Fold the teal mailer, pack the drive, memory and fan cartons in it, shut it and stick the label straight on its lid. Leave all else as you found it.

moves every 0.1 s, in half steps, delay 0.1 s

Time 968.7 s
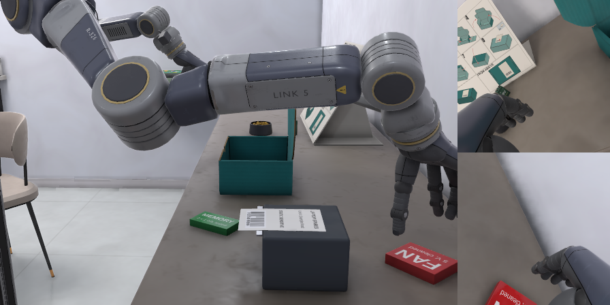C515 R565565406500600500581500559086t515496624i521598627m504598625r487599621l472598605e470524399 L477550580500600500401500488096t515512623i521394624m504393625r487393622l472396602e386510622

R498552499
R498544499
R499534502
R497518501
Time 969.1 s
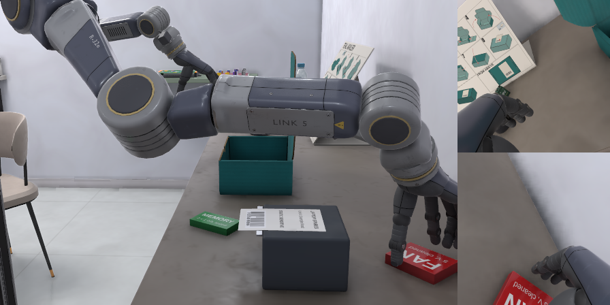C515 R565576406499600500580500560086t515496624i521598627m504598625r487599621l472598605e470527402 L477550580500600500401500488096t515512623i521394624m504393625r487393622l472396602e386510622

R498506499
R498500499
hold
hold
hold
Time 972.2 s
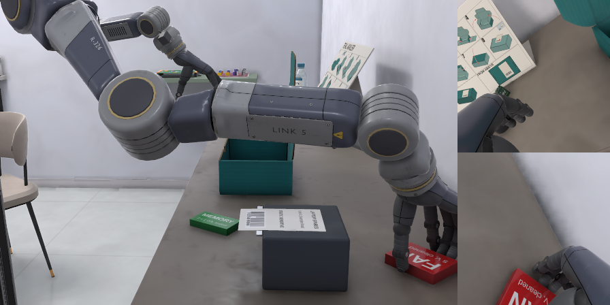C515 R565578406500600500580500560066t515511624i521599626m504586625r487584621l473591609e470528403 L477550580500600500401500488096t515512623i521394624m504393625r487393622l472396602e386510622

Rm500495500r500501500l500494500
Rt500503500i500503499m501500500r500505500l500505500
Rt500509500i500501500m500501500
Rt501514500i500498501m500499500
Rt500511499m500497499l500501500
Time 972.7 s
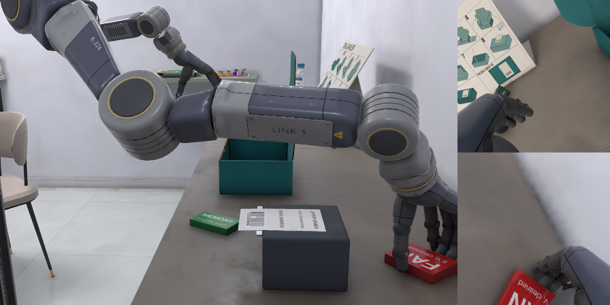C515 R565578406500600500580500560065t515512624i521599626m504585625r487588622l472590609e470528403 L477550580500600500401500488096t515512623i521394624m504393625r487393622l472396602e386510622

Ri500497501m500493499r500498500l500499500
Rm500491499
hold
hold
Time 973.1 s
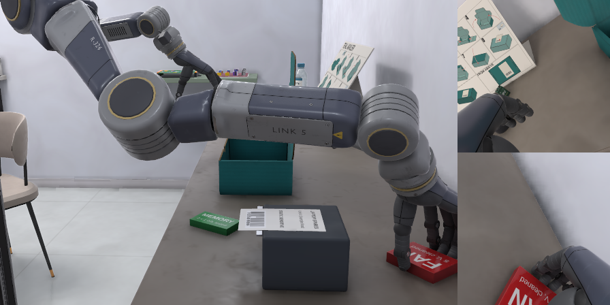C515 R565578406500600500580500560061t516516624i521597627m503586625r487587622l473587610e470528403 L477550580500600500401500488096t515512623i521394624m504393625r487393622l472396602e386510622

Rm501492499
hold
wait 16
Rt498508499
hold
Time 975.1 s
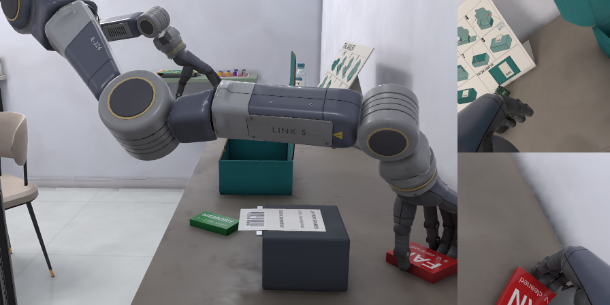C515 R565578406500600500580500560060t516515624i521596627m504586625r487587622l473586610e470528403 L477550580500600500401500488096t515512623i521394624m504393625r487393622l472396602e386510622

hold
hold
hold
hold
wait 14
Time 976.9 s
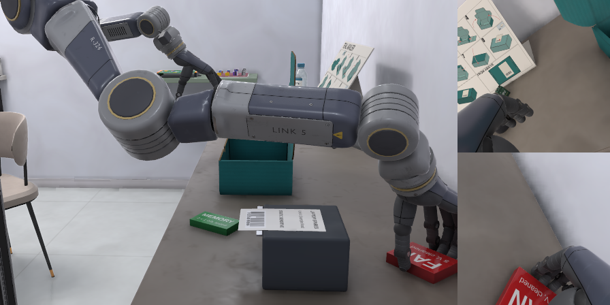C515 R565578406500600500580500560060t515515624i521596627m504586625r487587622l473588610e470528403 L477550580500600500401500488096t515512623i521394624m504393625r487393622l472396602e386510622

hold
hold
hold
hold
hold
hold
hold
hold
Rt500508499
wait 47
Rt500509499i500499500
hold
hold
hold
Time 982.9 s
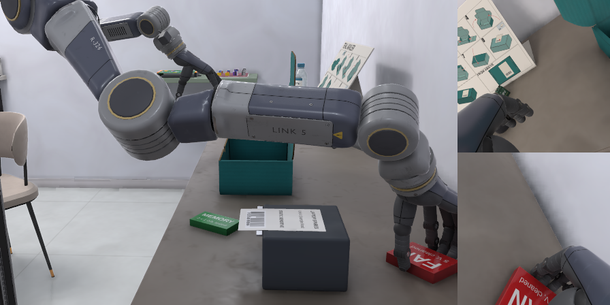C515 R565578406500600500580500560059t515515624i521593628m504586625r487587622l473588610e470528403 L477550580500600500401500488096t515512623i521394624m504393625r487393622l472396602e386510622

hold
hold
hold
R498500499
hold
hold
hold
hold
hold
hold
hold
hold
hold
hold
hold
hold
hold
hold
hold
hold
hold
hold
hold
Rt499509499
Ri501503499
hold
hold
Ri501503499
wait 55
R497472501e499484487
R497440501
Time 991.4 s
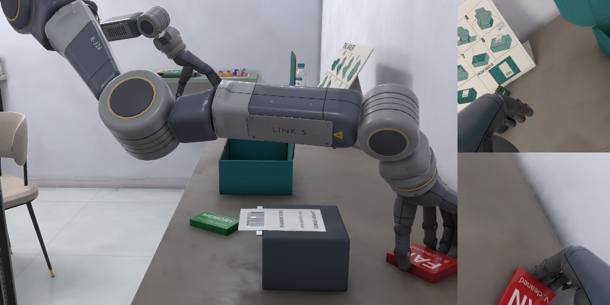C515 R565578406500600500580500560057t515515624i522590628m504586625r487587622l473588610e470528403 L477550580500600500401500488096t515512623i521394624m504393625r487393622l472396602e386510622

R489412506
R477402515500502500500
R454418534500506500500
R430444552500508500500e446520474
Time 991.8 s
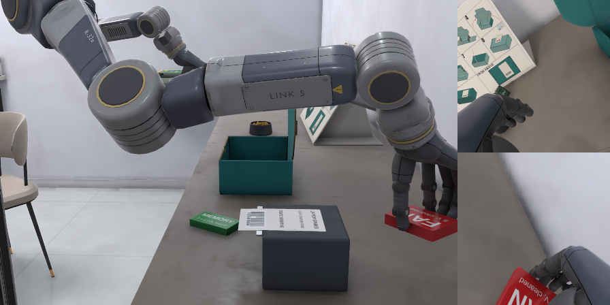C515 R563561407500600500581500559057t515515624i522590628m504586625r487587622l473588610e468524398 L477550579500600500401500488096t515512623i521394624m504393625r487393622l472396602e386510622

R415466561500510500500e437532479
R408480564502510501500e439540491
R405490566502510501500e442542501
R406496564500510500500e444540506
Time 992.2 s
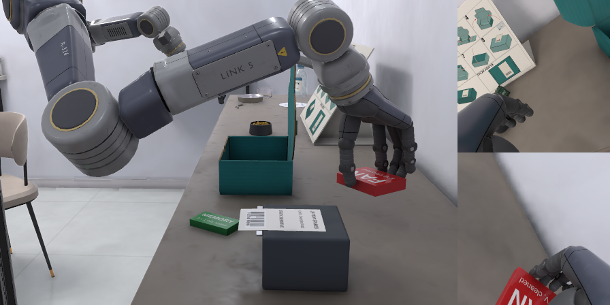C515 R545551420501600500585500553057t515515624i522590628m504586625r487587622l473588610e454532394 L477550580500600500401500488096t515512623i521394624m504393625r487393622l472396602e386510622

R406498564502510501500e448538512
R404498563501510503500
R404500563499510502500
R409500567499512502500
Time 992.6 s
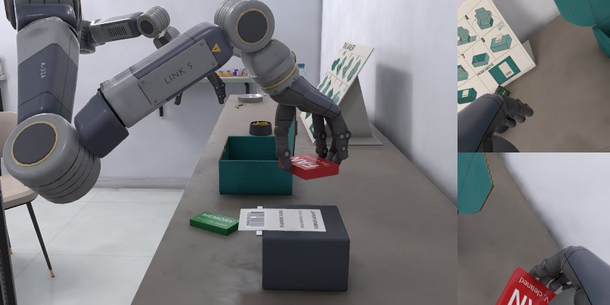C515 R525550434501600500589499546057t515515624i522590628m504586625r487587622l473588610e441541397 L477550580500600500401500488096t515512623i521394624m504393625r487393622l472396602e386510622

R423502579501514503500
R442504593502516501500e512518524
R468506603502520501500e548506521
R487508609499522502500
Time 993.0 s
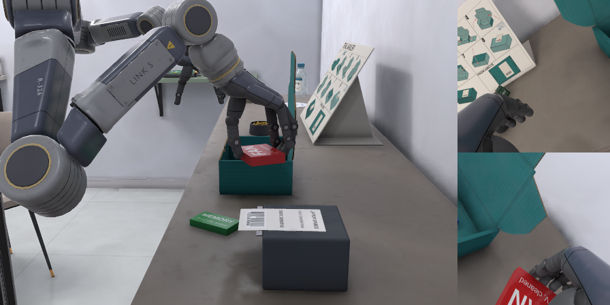C515 R508550451501600500593499536058t515515624i522590628m504586625r487587622l473588610e437549404 L477550580500600500401500488096t515512623i521394624m504393625r487393622l472396602e386510622

R499510611499522502500
R503508611502522501500
R503508611503522499500
R503508611501522498500e600476583
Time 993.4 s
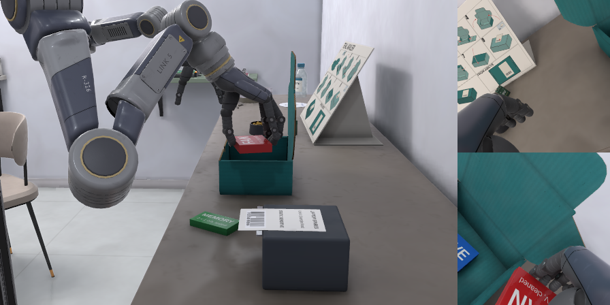C515 R507551475500600500598500519058t515515624i522590628m504586625r487587622l473588610e456548413 L477550580500600500401500488096t515512623i521394624m504393625r487393622l472396602e386510622

R502508613500522500500e594472593
R501508610502522501500e578472602
R500508592503518499500
R500506571501514498500
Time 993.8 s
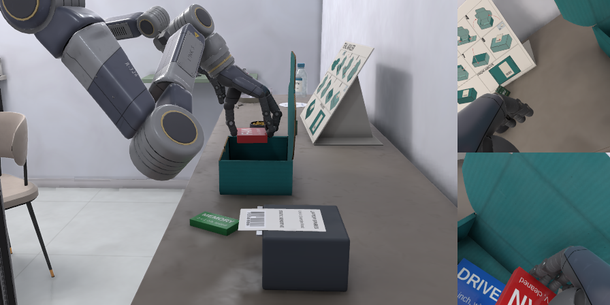C515 R508553500500600500600500502058t515515624i522590628m504586625r487587622l473588610e475543433 L477550580500600500401500488096t515512623i521394624m504393625r487393622l472396602e386510622

R498504538
R498500510502502501500
hold
hold
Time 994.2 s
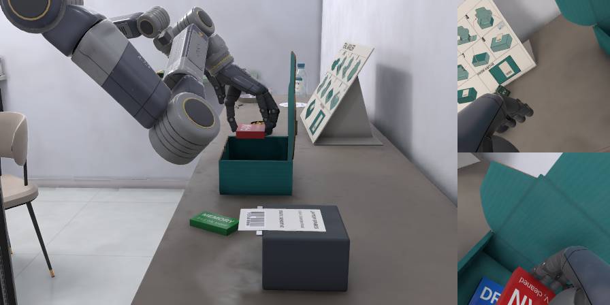C515 R509553510500600500600500495058t515515624i522591628m504586625r487587622l473588610e479541443 L477550580500600500401500488096t515512623i521394624m504393625r487393622l472396602e386510622

hold
hold
R499504497
hold
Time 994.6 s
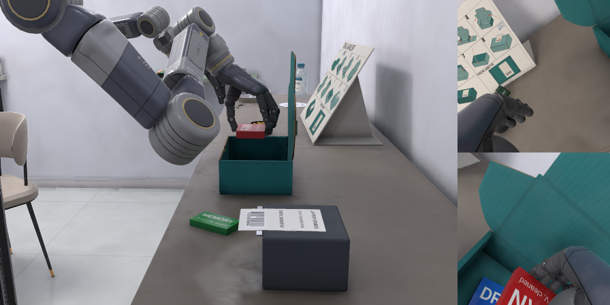C515 R509553510500600500600500495058t515515624i522591628m504586625r487587622l473588610e479541443 L477550580500600500401500488096t515512623i521394624m504393625r487393622l472396602e386510622

hold
hold
hold
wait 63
R504510495
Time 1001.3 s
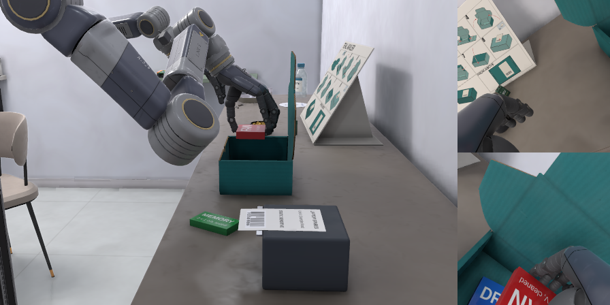C515 R509554510500600500600500495058t515515624i522592628m504586625r487587622l473588610e479542443 L477550580500600500401500488096t515512623i521394624m504393625r487393622l472396602e386510622

R511522494499502497500
R514534493
R511542494
R506546496e486510486
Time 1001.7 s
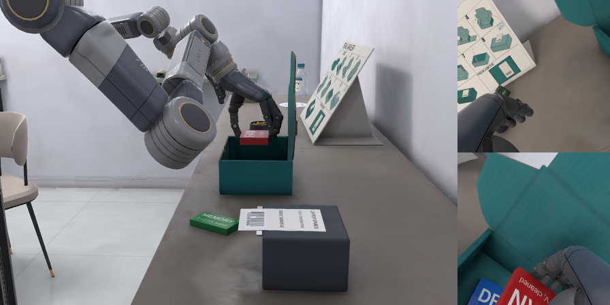C515 R511558509501600499600499495058t515515624i522592628m504586625r487587622l473588610e477543441 L477550580500600500401500488096t515512623i521394624m504393625r487393622l472396602e386510622

R501546496e487510489
R499546497e485514490
R499546497e484514491
R499540497
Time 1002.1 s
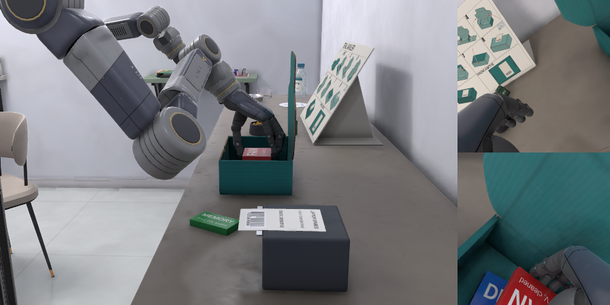C515 R512568509501600499600499495058t515515624i522592628m504586625r487587622l473588610e473547438 L477550580500600500401500488096t515512623i521394624m504393625r487393622l472396602e386510622

R499530497
R498516499
hold
hold
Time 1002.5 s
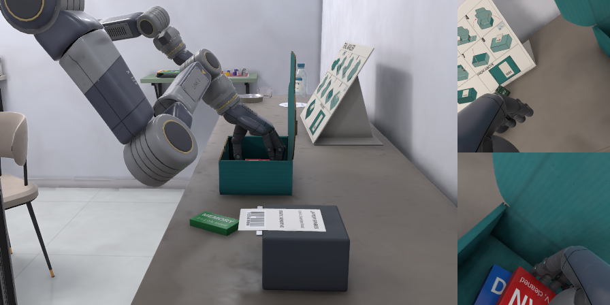C515 R512574509501600500600499495058t515515624i522592628m504586625r487587622l473588610e470549437 L477550580500600500401500488096t515512623i521394624m504393625r487393622l472396602e386510622

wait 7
Ri500503499
Rt500504500i500501500m500496500l500501500
R499504497t500499500m500501500
R499502497500500500500t500498500i500502500m500502500r500502500l500501500
R499498497t500497500i500502500m500503500r500504500l500502499
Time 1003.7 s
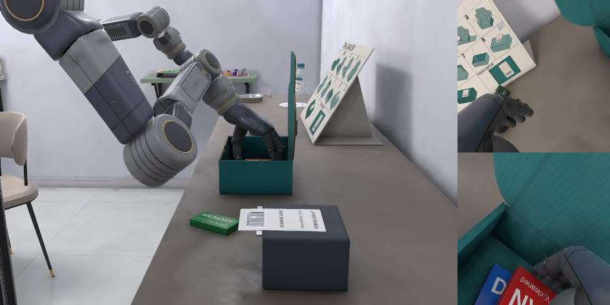C515 R512574509501600499600499495061t515514624i522592628m504587625r487587622l473589609e470549437 L477550580500600500401500488096t515512623i521394624m504393625r487393622l472396602e386510622

R497486497
R497474497i500501500m500502500
R498462499t500491500i500503499m500503500r500502500l499505499
R498454499t500490500i499504499
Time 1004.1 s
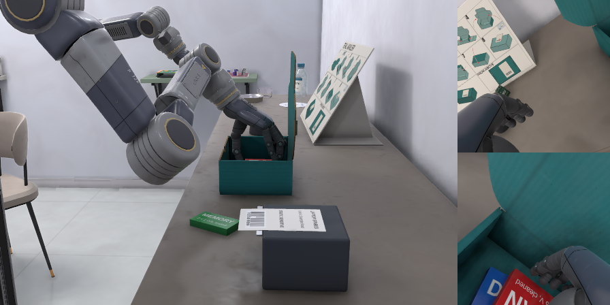C515 R512570509501600499600499495065t515512624i522594628m504590625r487590622l473587610e471548437 L477550580500600500401500488096t515512623i521394624m504393625r487393622l472396602e386510622

R498452499i499503498l499505498
R498454499i500502498e530474512
R499460497i500499498e528474511
R496470499i500502498e520480510
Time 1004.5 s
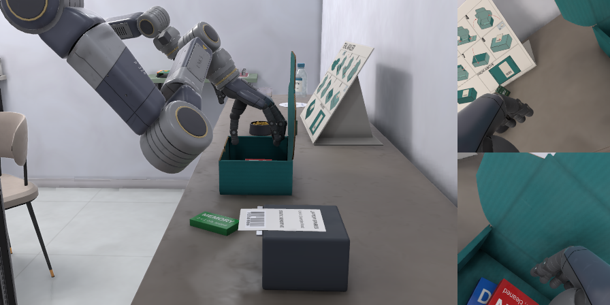C515 R512559509501600499600499495075t515502624i521593628m504592625r487592622l472593607e476544440 L477550580500600500401500488096t515512623i521394624m504393625r487393622l472396602e386510622

R498484499
R499496497i500498499
hold
Ri500498500
hold
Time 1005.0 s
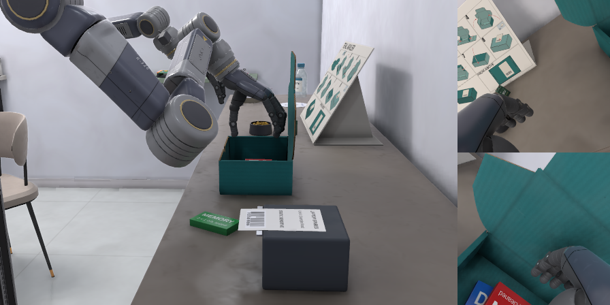C515 R512556509501600499600499495075t515502624i521592626m504592625r487592622l472594607e479542441 L477550580500600500401500488096t515512623i521394624m504393625r487393622l472396602e386509622

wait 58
B500500499
B497501492
B492503478
B487505462
B483507450
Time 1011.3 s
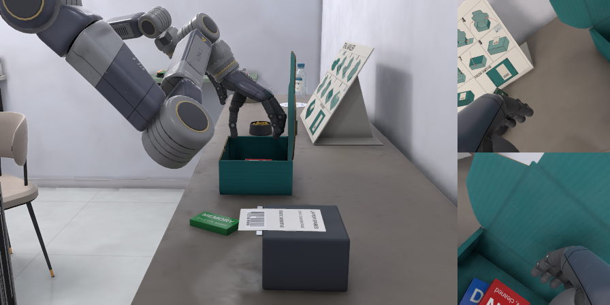C515 R511556505501600499600499491075t515502624i521592626m504592625r487592622l472594607e475542438 L479550577500600500400500491096t515512623i521394624m504393625r487393622l472396602e388509622

B480508440
B478509433
B477510431
B477510432
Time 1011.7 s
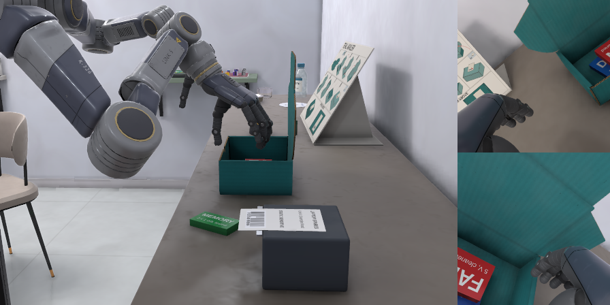C515 R502556485501600499597499474075t515502624i521592626m504592625r487592622l472594607e455542425 L482550561500600500400500509096t515512623i521394624m504393625r487393622l472396602e402509621

B479509437
B482508445
B485506457
B490504470
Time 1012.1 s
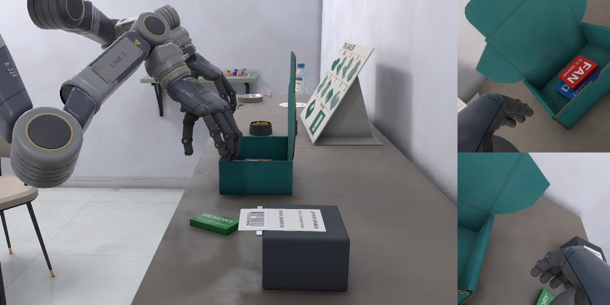C515 R488556465501600499590499456075t515502624i521592626m504592625r487592622l472594607e431542416 L483550544500600500404500528096t515512623i521394624m504393625r487393622l472396602e417509618

B496501486
R517506511499500502500
R523510513
hold
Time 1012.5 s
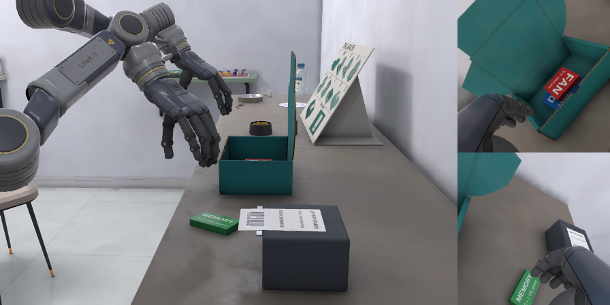C515 R481555459501600500587499451075t515502624i521592626m504592625r487592622l472594607e425541415 L482549538501600500406500533096t516512623i521394624m504393625r487393622l472396602e421510617

hold
hold
hold
hold
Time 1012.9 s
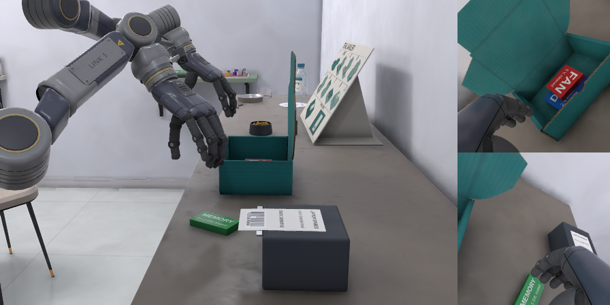C515 R483556460501600499587499451075t515502624i521592626m504592625r487592622l472594607e425541415 L483550539500600500406500533096t516512623i521394624m504393625r487393622l472396602e420510617

hold
hold
L503504503
hold
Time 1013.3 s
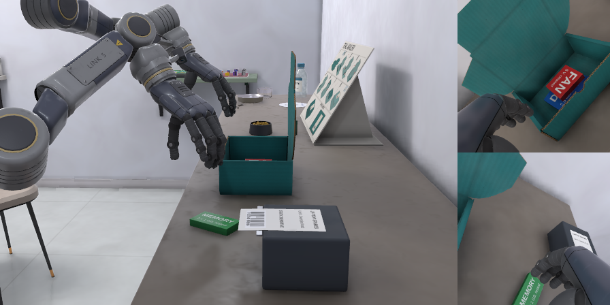C515 R483556460501600499587499451075t515502624i521592626m504592625r487592622l472594607e425541415 L483550539500600500406500533096t516512623i521394624m504393625r487393622l472396602e420510617

hold
hold
hold
hold
hold
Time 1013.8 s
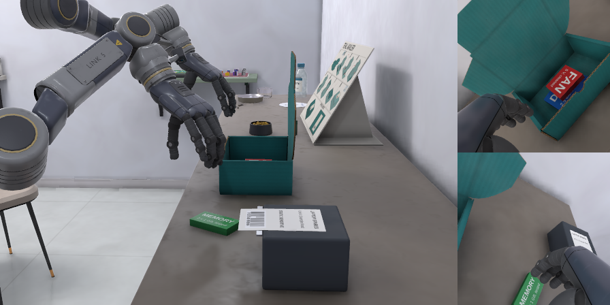C515 R483556460501600499587499451075t515502624i521592626m504592625r487592622l472594607e425541415 L483550539500600500406500533096t516512623i521394624m504393625r487393622l472396602e420510617

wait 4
R505504498500486500500t500503500m500498500r500498500l500497501 L511502504493498502500
R509506493500472500500t500504500i500496500m500496500r500497500 L520502508484498502500
R512508485500460500500t500503500 L528500511477498504500
R513508484500452500500t500502500i500501500m500499500 L532500511473498504500
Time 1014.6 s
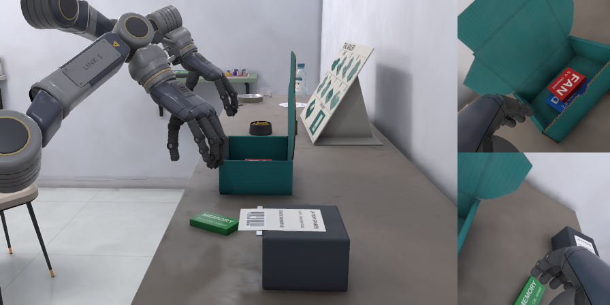C515 R483556459501600500592499460071t515504624i521591626m504590625r487590622l472591608e423541412 L485549539499600494405501532096t516512623i521394624m504393625r487393622l472396602e418511617

R513508484500448500500t500507500i500499500m500499500e451500450 L534500511470496505500
R516508483500448500500t500501500l501498501 L533500513468496505500
R516508483500448500500t500498500 L535500514468496505500
R515508484499448502500t500497500l501500500 L535500514470496505500e489518496
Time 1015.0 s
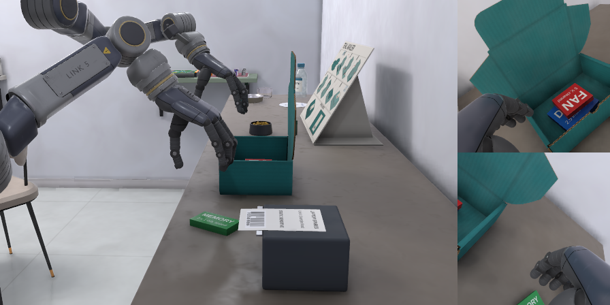C515 R486557454501600500600499498064t515509624i521589626m504588625r487589622l472590609e415541403 L491548540496596472405505529096t516512623i521394624m504393625r487393622l472396602e413517616

R516508483499448502500l500501500 L535500514471496503500e490518494
R514508482500446500500 L533502513470496505500
R514508482500446500500 L533502513470496505500
R514510482500448500500 L534502511470496505500
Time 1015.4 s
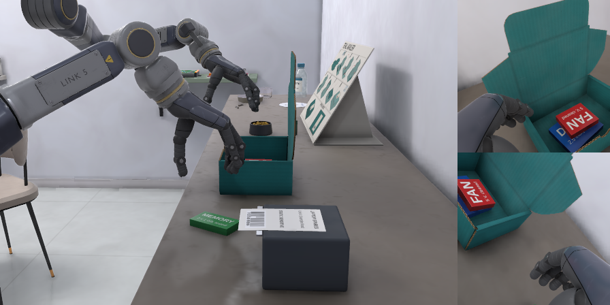C515 R488558450500600500593500537066t515506624i521588626m504588625r487589622l473590609e411538397 L498547542494587450404508525096t515512623i521394624m504393625r487393622l472396602e412523614

R516508483500448500500 L536502512471496503500
R515508484500448500500 L534504511471496503500
R511506487500456500500 L529504509474496505500
R510506491502466501500e501484487 L522504509481498503500
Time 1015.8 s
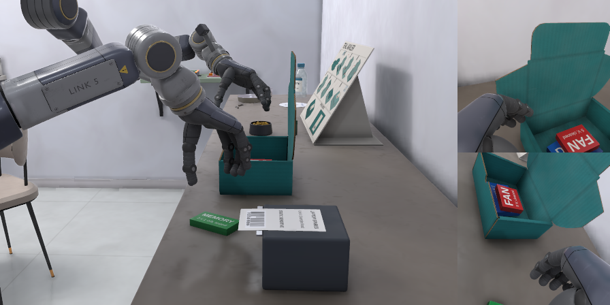C515 R491560446501600500571500571066t515506624i521588626m504588625r487589622l473590609e412534394 L505546543494573432403510520096t516512623i521394624m504393625r487393622l472396602e413531609

R506504496500482500500 L513504505491498501500
R504504500500494500500 L507504505
L503502503500500500500
hold
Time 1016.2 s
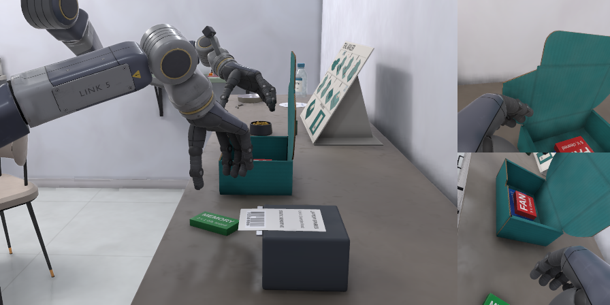C515 R492560445501600500559499581066t515506624i521588626m504588625r487589622l473590609e414532393 L508546544494567426402511518096t516512623i521394624m504393625r487393622l472396602e414533607

hold
hold
L507506505
R507504505 L509508504
hold
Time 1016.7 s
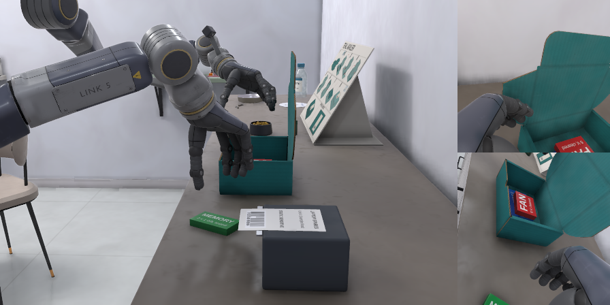C515 R492560445501600501559499581066t515506624i521588626m504588625r487589622l473590609e414532393 L508546544493567426402511518096t516512623i521394624m504393625r487393622l472396602e414533607

R506504502
L505504504
hold
hold
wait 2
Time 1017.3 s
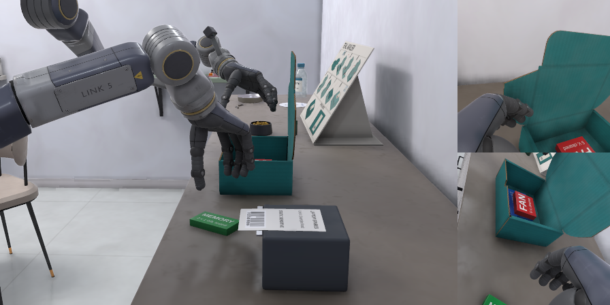C515 R492560445501600501559499581066t515506624i521588626m504588625r487589622l473590609e414532394 L508546544493567426402511518096t516512623i521394624m504393625r487393622l472396602e414533607

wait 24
R502516501
R501532498499498502500
R500544496
R500552496498498499500
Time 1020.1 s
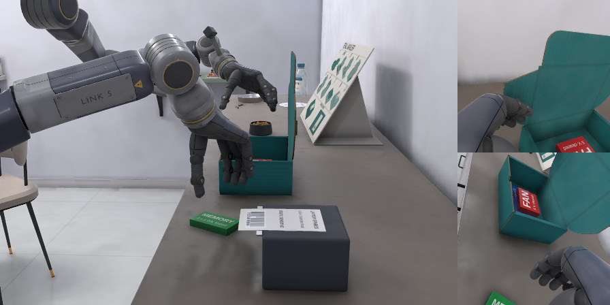C515 R492565444500600500558500581066t515506624i521588626m504588625r487589622l473590609e414533394 L508546544493567426402511518096t516512623i521394624m504393625r487393622l472396602e414533607

R501556498
R500554500500498500500
R502546501
R504536500
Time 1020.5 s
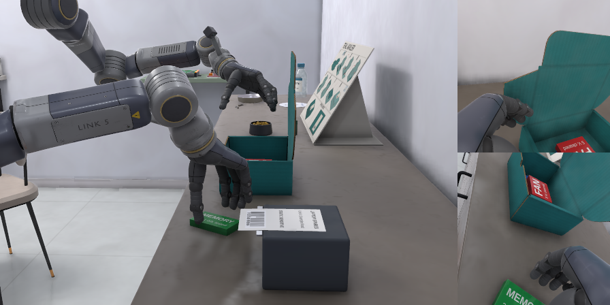C515 R491576444500600500557500582066t515506624i521588626m504588625r487589622l473590609e410538397 L508546544493567426402511518096t516512623i521394624m504393625r487393622l472396602e414533607

R504522501e483504493
hold
hold
hold
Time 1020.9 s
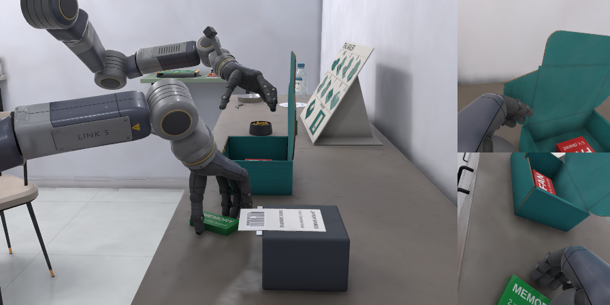C515 R491579444500600500557500582067t515506624i521588626m504588625r487589622l473590609e410539397 L508546544493567426402511518096t516512623i521394624m504393625r487393622l472396602e414533607

hold
Rm500501500
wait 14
Rt500502500m500498500r500498500l500499500
Rt500505500i500496500m500495500r500495500l500496500
Rt500505500r500495500l500497500
Rt500505500i500496500m500495500r500495500l499500499
Rt500504500i500496500m500495500r500495500l499503498
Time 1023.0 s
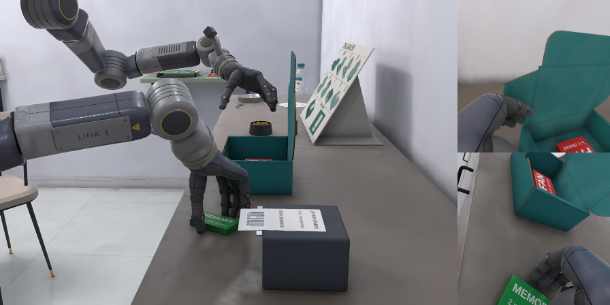C515 R491579444500600500557500582059t515510624i521585626m504584625r487585622l474583611e410539397 L508546544493567426402511518096t516512623i521394624m504393625r487393622l472396602e414533607

Rt500504500i500496500m500495500r500495500
Rt500504500i500495500m500495500r500495500l499508498
Rt500504500i500495500m500495500r500495500
Rt500504500i500495500m500495500r500495500
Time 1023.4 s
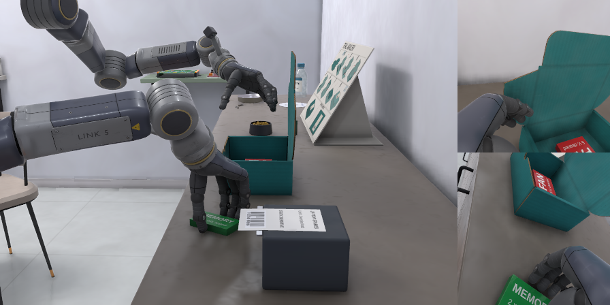C515 R491579444500600500557500582049t515515624i521580626m504578625r487579622l473584611e410539397 L508546544493567426402511518096t516512623i521394624m504393625r487393622l472396602e414533607

Rt500504500i500494500m500495500r500495500
Rt500504500i500494500m500495500r500495500
Rt500499500i500494500m500500499r500495500
Ri500498500m500499500r500499500
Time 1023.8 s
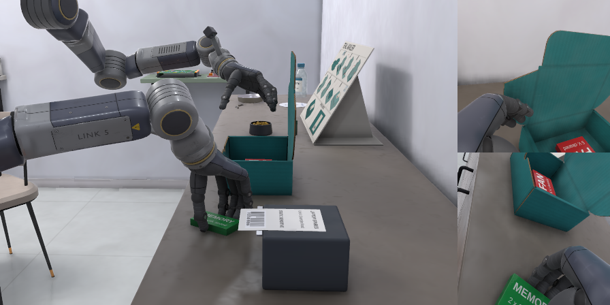C515 R491579444500600500557500582041t515518624i521574626m504573626r487573622l472590609e410539397 L508546544493567426402511518096t516512623i521394624m504393625r487393622l472396602e414533607

Rt500506499i500498499r500499500
Rt500512499i500496499m500497500
Rt500514498i500495499m500496499r500498499
Rt500512498i500494499
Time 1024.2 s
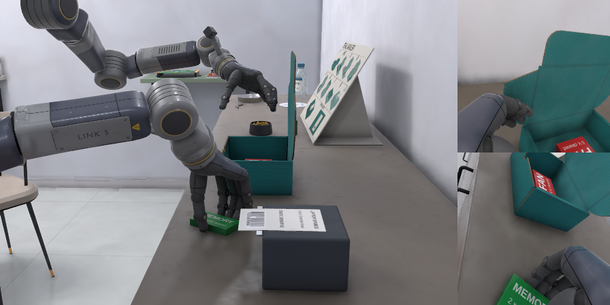C515 R491579444500600500557500582040t516518624i521573625m504573626r487572622l472590609e410539397 L508546544493567426402511518096t516512623i521394624m504393625r487393622l472396602e414533607

Ri500493499
Rm500496499
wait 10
Rt499512498r501499500
hold
